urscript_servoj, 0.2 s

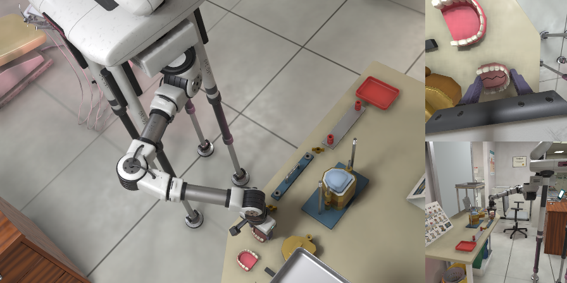R joints 69 92 -103 109 -92 77 -57, 691 -125 816, 0 0 -100, -99 -13 0, 60. Torso joints 637. Base. Camera 1197 -423 2298, -50 23 -84, 65 74 -18
servoj([1.2067, 1.6082, -1.8020, 1.9045, -1.6081, 1.3380, -0.9993])
rq_move(115)
set_torso([0.637])
set_base([0.000, 0.000, 0.0000])

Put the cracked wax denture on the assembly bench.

servoj([1.2043, 1.6067, -1.8063, 1.9022, -1.6111, 1.3368, -0.9981])
rq_move(66)
